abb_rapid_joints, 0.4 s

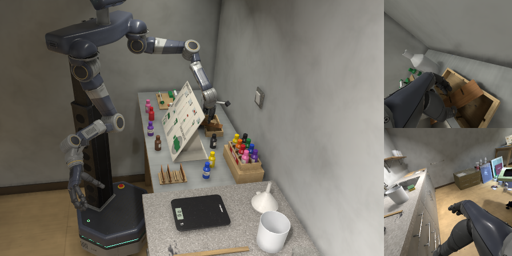R joints -14 18 98 101 29 -60 6, 359 -560 141, 76 7 -64, 9 -100 0, 96, tips 15 -12 123, 21 106 124, 4 106 125, -13 107 122, -28 104 102. L joints 30 80 -121 64 74 -87 141, 507 316 69, -6 -5 -100, 20 -98 4, 36, tips 15 -21 125, 24 -72 126, 7 -72 125, -10 -40 65, -21 -39 60. Torso joints 727. Base. Camera 1037 -1272 1067, -32 78 -54, 91 41 6
T_ROB_R: MoveAbsJ [-14.2,18.0,98.0,100.9,29.2,-59.5,5.6], vmax, fine, tool0;
T_ROB_R: g_MoveTo 96.0;
T_ROB_R: Set_thumb [15.0,-12.1,123.1];
T_ROB_R: Set_index [21.1,105.7,124.2];
T_ROB_R: Set_middle [4.0,106.3,125.3];
T_ROB_R: Set_ring [-12.5,106.7,121.6];
T_ROB_R: Set_little [-28.1,104.4,102.2];
T_ROB_L: MoveAbsJ [30.3,79.6,-120.9,63.6,73.5,-86.7,141.4], vmax, fine, tool0;
T_ROB_L: g_MoveTo 36.4;
T_ROB_L: Set_thumb [15.0,-20.7,124.8];
T_ROB_L: Set_index [23.8,-71.9,125.7];
T_ROB_L: Set_middle [6.7,-72.3,125.4];
T_ROB_L: Set_ring [-9.8,-40.2,65.1];
T_ROB_L: Set_little [-21.4,-39.2,59.7];
Set_torso [727.1];
Set_base [0.0,0.0,0.0];

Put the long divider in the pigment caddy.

T_ROB_R: MoveAbsJ [-14.1,18.0,97.8,100.9,29.1,-59.6,5.7], vmax, fine, tool0;
T_ROB_R: Set_thumb [14.9,-12.0,123.1];
T_ROB_L: MoveAbsJ [42.9,81.1,-118.2,75.9,72.2,-74.9,143.9], vmax, fine, tool0;
T_ROB_L: g_MoveTo 12.4;
T_ROB_L: Set_thumb [15.4,-33.0,123.2];
T_ROB_L: Set_index [23.4,-60.4,125.3];
T_ROB_L: Set_middle [5.7,-61.8,124.6];
T_ROB_L: Set_ring [-9.8,-40.3,64.6];
T_ROB_L: Set_little [-20.6,-39.2,59.1];
Set_base [0.1,0.0,0.0];
